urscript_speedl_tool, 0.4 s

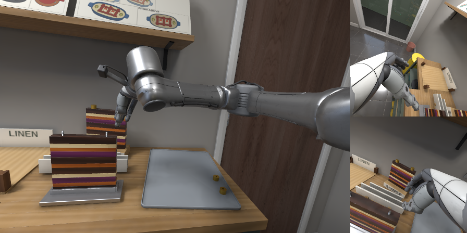R -174 144 535, -32 94 14, -19 -21 96, 30, tips 15 27 134, 25 74 135, 7 74 135, -11 74 131. L -370 15 164, -12 59 80, 86 -33 38, 104, tips 9 10 133, 25 -112 135, 7 -113 135, -11 -113 131. Base. Camera 386, 2 21 98, 100 -9 0

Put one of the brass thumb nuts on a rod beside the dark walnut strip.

speedl(in_tool([-0.229, 0.001, 0.019, -0.08, -0.07, -0.14]), a=5) # right
rq_move(180) # right
set_thumb([0.000, 0.000, 0.000]) # right
set_index([0.000, 0.000, 0.000]) # right
set_middle([0.000, 0.000, 0.000]) # right
set_ring([0.000, 0.000, 0.000]) # right
speedl(in_tool([0.000, 0.000, 0.000, 0.00, 0.00, 0.00]), a=5) # left
rq_move(0) # left
set_thumb([0.000, 0.000, 0.000]) # left
set_index([0.000, 0.000, 0.000]) # left
set_middle([0.000, 0.000, 0.000]) # left
set_ring([0.000, 0.000, 0.000]) # left
set_base([0.000, 0.000, 0.000])
